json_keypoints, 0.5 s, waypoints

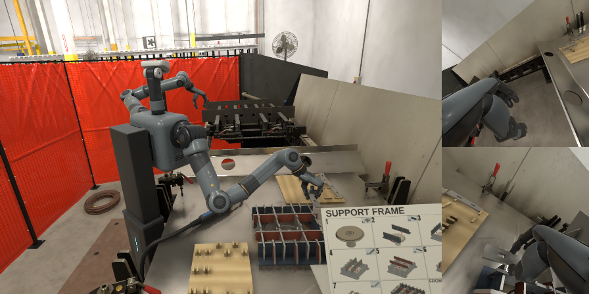R 390 -619 124, 2 -1 -100, 51 -86 1, 8, tips 15 29 123, 25 64 125, 6 44 64, -13 42 56. L 515 240 425, 0 -1 -100, -92 39 0, 45, tips 17 -16 123, 26 -78 125, 6 -77 125, -15 -78 121. Base. Camera -541 -1021 714, 65 68 -34, 70 -71 -5
{"right": {"points": [388.1, -617.8, 243.8, 382.8, -606.5, 123.6, 397.2, -630.5, 124.0], "thumb": [14.5, 29.3, 122.8], "index": [25.0, 63.7, 124.6], "middle": [5.6, 44.0, 63.8], "ring": [-13.5, 42.1, 56.4]}, "left": {"points": [514.7, 241.0, 545.0, 484.6, 252.6, 424.9, 544.5, 227.6, 425.0], "thumb": [17.2, -16.2, 123.2], "index": [26.4, -77.8, 124.6], "middle": [5.6, -77.3, 124.8], "ring": [-15.4, -78.1, 120.6]}, "base": [0.0, 0.0, 0.000]}

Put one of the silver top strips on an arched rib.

{"right": {"points": [273.7, -635.0, 240.2, 269.1, -625.8, 120.2, 279.0, -643.3, 120.2], "thumb": [22.6, 56.3, 112.8], "index": [23.0, 37.6, 113.4], "middle": [5.6, 45.0, 62.8], "ring": [-13.5, 43.1, 56.4]}, "left": {"points": [514.8, 241.5, 544.8, 484.8, 253.2, 424.7, 544.7, 228.2, 424.9], "thumb": [17.1, -16.3, 123.2], "index": [26.6, -78.5, 124.6], "middle": [5.6, -77.5, 124.8], "ring": [-15.4, -78.1, 120.4]}, "base": [0.2, 0.0, 0.000]}
